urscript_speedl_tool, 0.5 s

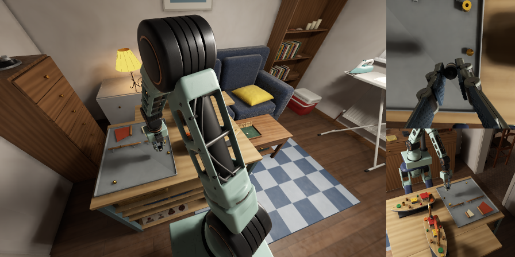R -188 599 453, -9 99 14, 85 0 52, 20. Base. Head -16 45. Camera 1533, 0 71 71, 100 0 0

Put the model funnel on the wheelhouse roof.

speedl(in_tool([0.022, 0.090, -0.216, 0.00, 0.01, 0.02]), a=5)
rq_move(255)
set_base([0.000, 0.000, 0.000])
set_head([0.00, 0.00])
